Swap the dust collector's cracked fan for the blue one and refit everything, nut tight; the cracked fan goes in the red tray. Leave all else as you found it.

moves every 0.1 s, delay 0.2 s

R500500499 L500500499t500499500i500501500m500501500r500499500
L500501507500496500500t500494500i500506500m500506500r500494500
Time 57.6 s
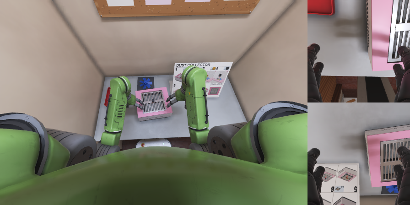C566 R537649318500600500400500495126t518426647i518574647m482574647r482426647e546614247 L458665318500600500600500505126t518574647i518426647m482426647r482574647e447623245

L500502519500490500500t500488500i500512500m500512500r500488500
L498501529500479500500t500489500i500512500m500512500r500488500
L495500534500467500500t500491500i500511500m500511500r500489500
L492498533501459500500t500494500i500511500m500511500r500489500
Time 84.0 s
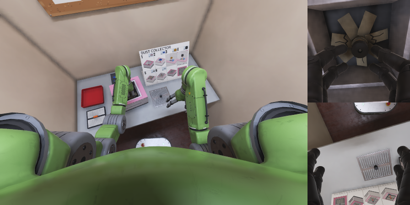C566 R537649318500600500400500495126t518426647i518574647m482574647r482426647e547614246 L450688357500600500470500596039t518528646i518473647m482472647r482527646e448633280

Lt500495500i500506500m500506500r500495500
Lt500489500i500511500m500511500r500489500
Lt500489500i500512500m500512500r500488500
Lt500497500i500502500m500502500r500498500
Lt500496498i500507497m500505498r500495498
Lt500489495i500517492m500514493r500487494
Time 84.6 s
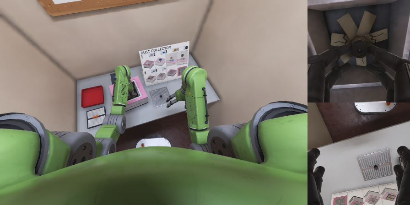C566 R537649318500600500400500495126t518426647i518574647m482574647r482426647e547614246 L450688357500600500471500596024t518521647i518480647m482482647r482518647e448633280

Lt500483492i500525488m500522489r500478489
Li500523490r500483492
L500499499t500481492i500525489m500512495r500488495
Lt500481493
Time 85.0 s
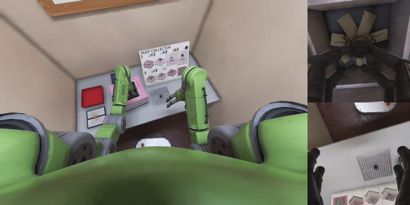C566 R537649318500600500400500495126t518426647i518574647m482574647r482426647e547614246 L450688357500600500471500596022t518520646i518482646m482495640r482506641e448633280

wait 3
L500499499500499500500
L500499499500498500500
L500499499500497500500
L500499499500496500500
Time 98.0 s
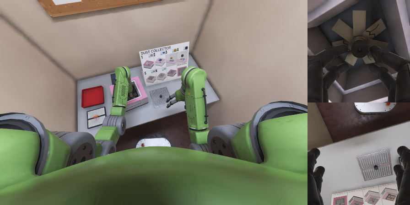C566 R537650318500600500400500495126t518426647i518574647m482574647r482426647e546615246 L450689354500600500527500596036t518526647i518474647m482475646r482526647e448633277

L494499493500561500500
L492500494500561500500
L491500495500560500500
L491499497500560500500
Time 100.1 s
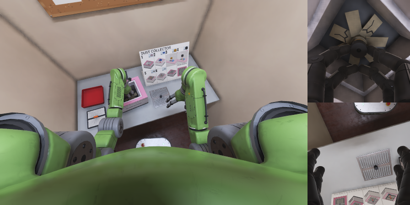C566 R537650318500600500400500495126t518426647i518574647m482574647r482426647e547615246 L443689351500600499590500456022t519519646i518481646m482494641r482506641e446629275

L508498499500447500500
L509499501500441500500
L509499502500439500500
L508498504500440500500
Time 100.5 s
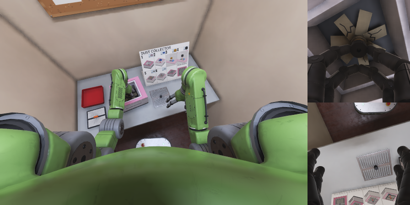C566 R537650318500600500400500495126t518426647i518574647m482574647r482426647e547615247 L446689351500600500599500517022t518519646i518481646m482494641r482506641e447631275

L507498505500439500500
L505499507501439500500
L503499507501440500500
L501498507500440500500
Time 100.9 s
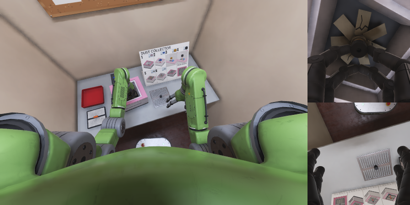C566 R537650318500600500400500495126t518426647i518574647m482574647r482426647e547615246 L449689353500600500551500586022t518519646i518481646m482494641r482506641e448632277

L499499508500439500500
L497499507500439500500
L495498506500440500500
L494499505500440500500
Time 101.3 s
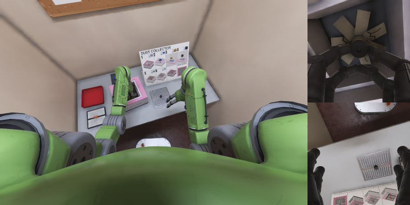C566 R537650318500600500400500495126t518426647i518574647m482574647r482426647e546615246 L450689357500600500468500595022t518519646i518481646m482494641r482506641e448633280

L493499504500439500500
L492499502500439500500
L491499500500440500500
L491498498500440500500
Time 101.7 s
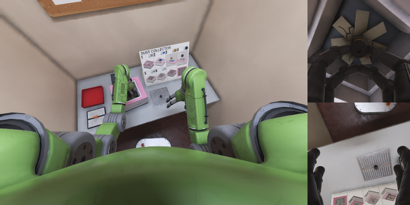C566 R537650317500600500400500495126t518426647i518574647m482574647r482426647e547615246 L447689360500600500407500537022t518519646i518481646m482494641r482506641e447634283

L491499496500440500500
L492499494500439500500
L493499492499439500500
L495499491499439500500
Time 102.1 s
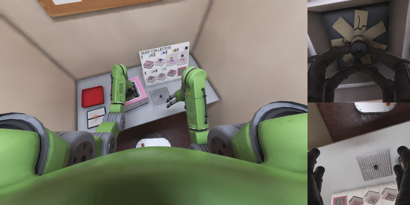C566 R537650317500600500400500495126t518426647i518574647m482574647r482426647e547615246 L443689360500600501411500454022t518519646i518481646m482494641r482506641e446635282

L496499490500440500500
L499499489500440500500
L500499489500442500500
L502499491500451500500
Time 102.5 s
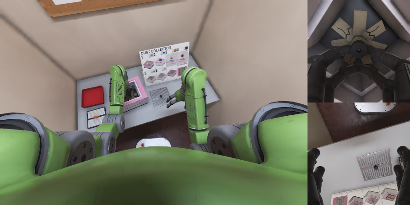C566 R537650317500600500400500495126t518426647i518574647m482574647r482426647e547615246 L441689357500600500477500403022t518519646i518481646m482494641r482506641e446637280

L502499493500464500500
L502499496500480499500
hold
L501499499500499500500t500481493i501527488
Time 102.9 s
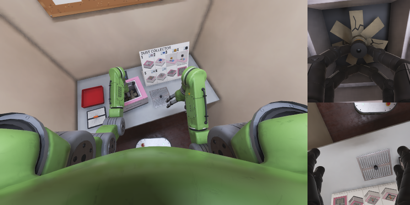C566 R537650318500600500400500495126t518426647i518574647m482574647r482426647e547615246 L441689354500600500539500408022t518518646i518481646m482494641r482506641e446639278

Li501527488
Li501527489
Lt500486494i501521492m500508496r500491496
Lt500495498i500508498m500503499r500497499
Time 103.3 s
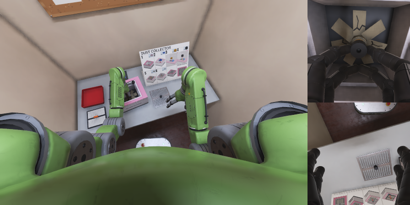C566 R537650318500600500400500495126t518426647i518574647m482574647r482426647e547615246 L441689354500600500541500409022t518518646i518480647m482494641r482506641e446639278

L500499499500502500500t500501500i500500499m500499500r500501500
L500499499500504500500t500501500i500499500m500499500r500501500
L500499500500508500500t500502500i500499500m500498500r500502500
L500499502500517500500t500502500i500499500m500498500r500502500
L499499504500528500500t500506499i500495499m500492501r500508501
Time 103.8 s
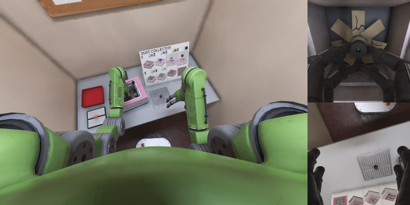C566 R537650318500600500400500495126t518426647i518574647m482574647r482426647e547615246 L441689354500600500536500407026t518520647i518478647m482492642r482508642e446638278

L500499505500542500500t500505500i500494500m500487503r500513503
L501500507500554500500i500496500m500486504r500514504
L502499508501559500500i500499500m500489503r500511503
L503499508501560500500
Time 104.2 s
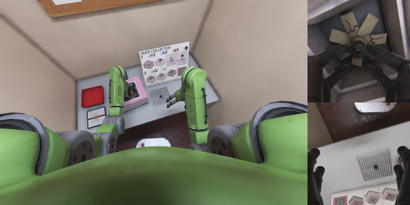C566 R537650318500600500400500495126t518426647i518574647m482574647r482426647e547615246 L441689356500600500481500402037t518526646i518473647m482481645r482519644e445637280

L506499506500560500500i500501500m500496501r500504501
L507499505500561500500
L508499503500560500500
L509499501500560500500
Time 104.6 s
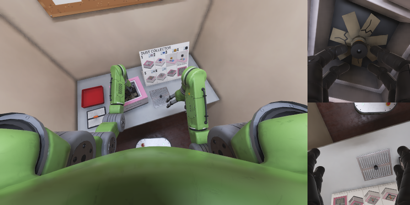C566 R537650318500600500400500495126t518426647i518574647m482574647r482426647e547615246 L443689359500600500413500450036t518526647i518474646m482475646r482525646e446635283

L509499499500560500500
L509499497500560500500
L508500495500560500500
L508499494500560500500
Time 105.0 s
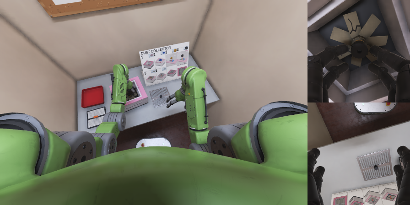C566 R537650318500600500400500495126t518426647i518574647m482574647r482426647e547615246 L447688360500600500406500533036t518526647i518474646m482474647r482526646e447634283

L506500492500560500500
L505499492500560500500
L503500490500561500500
L501499490500560500500
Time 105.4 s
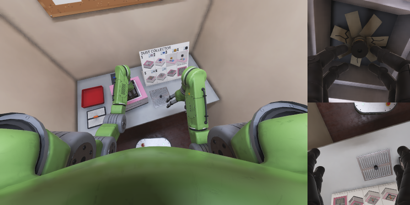C566 R537650318500600500400500495126t518426647i518574647m482574647r482426647e546615246 L450689357500600500464500593036t518526647i518474647m482474647r482526646e448633280

L498500490500560500500
L496499491500560500500
L495499491500560500500
L494499493500561500500
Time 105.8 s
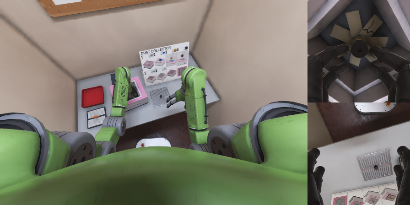C566 R537650318500600500400500495126t518426647i518574647m482574647r482426647e546615246 L449689354500600500547500588036t518526647i518474647m482474647r482526646e448632277

L492500494500561500500
L491500496500560500500
L491500498500560500500
L491499499500558500500
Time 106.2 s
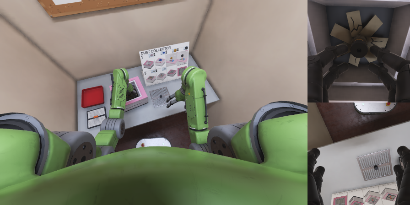C566 R537650318500600500400500495126t518426647i518574647m482574647r482426647e546615247 L446689351500600500598500521036t518526647i518474647m482474647r482526646e447631274

L493499500500549500500
L495499501500536500500
L498499501500520500500
L499499500
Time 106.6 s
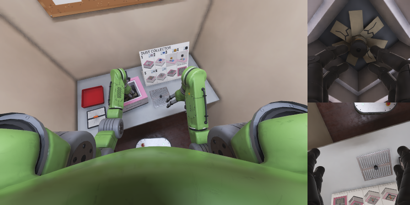C566 R537650318500600500400500495126t518426647i518574647m482574647r482426647e547615247 L443689352500600500589500454036t518526647i518474647m482474647r482526646e446629275

L500500499500501500500
hold
Lt500497500i500503500m500503500r500498500
Lt500492500i500508500m500508500r500492500
L500499499500499500500t500488500i500512500m500512500r500488500
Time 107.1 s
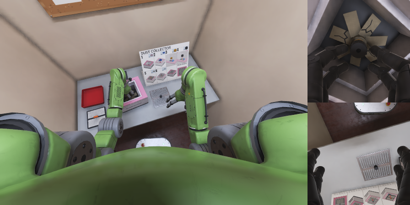C566 R537650318500600500400500495126t518426647i518574647m482574647r482426647e547615246 L443689352500600500585500448035t518526646i518475647m482475647r482525646e446628275

L500499499500498500500t500498499i500504499m500504499r500497499
L501499498500496500500t500494497i500511496m500510496r500491496
L501500498500496500500t500487494i500521491m500517492r500484492
L501500498500494500500t500483493i500525488m500521490r500479490
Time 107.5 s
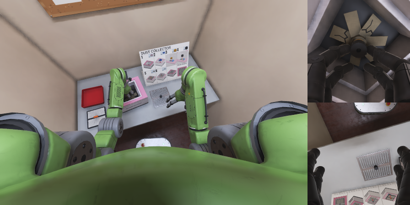C566 R537650318500600500400500495126t518426647i518574647m482574647r482426647e547615246 L443688352500600500587500450024t518520646i518480647m482484645r482517645e446628275

L502499498500485500500i500525489m500515493r500485494
L504499498500473500500t500482493i500527488m500511495r500488495
L507499498500458500500i500526489r500489496
L509499498500447500500
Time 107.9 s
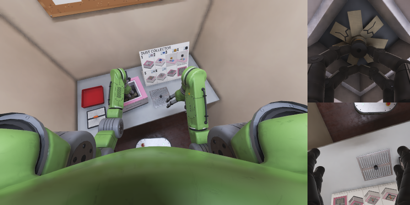C566 R537650318500600500400500495126t518426647i518574647m482574647r482426647e547615246 L444689351500600500595500470022t518519646i518481646m482495641r482506641e446629274

L509499500500441500500r500489495
L509499502500440500500
L508499504500439500500
L507499505500439500500
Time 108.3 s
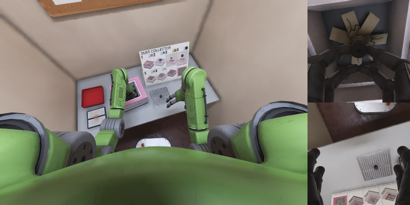C566 R537650318500600500400500495126t518426647i518574647m482574647r482426647e547615246 L448689352500600500588500547022t518518646i518481646m482494641r482506641e447631275

L505499506500440500500
L503499507500440500500
L501499507500439500500
L500499507500439500500
